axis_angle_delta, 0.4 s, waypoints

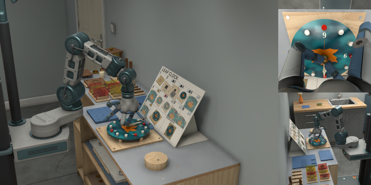R 441 -147 44, 0 1 -100, 69 72 0, 8, tips 0 -14 128, 124 0 139, 0 14 128, -123 0 139. Base. Camera -140 -1639 871, 37 85 -38, 92 -39 0

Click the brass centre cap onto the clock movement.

position: 0.0 0.0 0.5; gripper: 0.4; thumb: 0.0 0.2 -0.1; index: -0.5 0.0 0.5; middle: 0.0 -0.2 -0.2; ring: 0.8 0.0 0.7
base: 0.0 0.0 0.0
